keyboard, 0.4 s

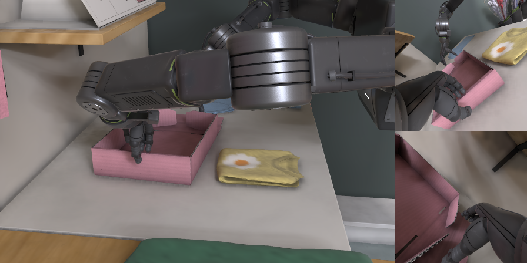R -41 375 1131, -7 100 1, -98 -7 18, 81, tips 13 -11 103, 18 89 104, 3 90 106, -10 90 103, -23 88 85. L -110 360 807, 3 99 15, -23 15 -96, 28, tips 13 -19 104, 18 -60 105, 3 -60 105, -10 -60 103, -23 -62 91. Base. Camera 429, 0 37 93, 100 1 0

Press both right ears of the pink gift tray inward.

R> a1 f12 s3 e1 l1 L> z3
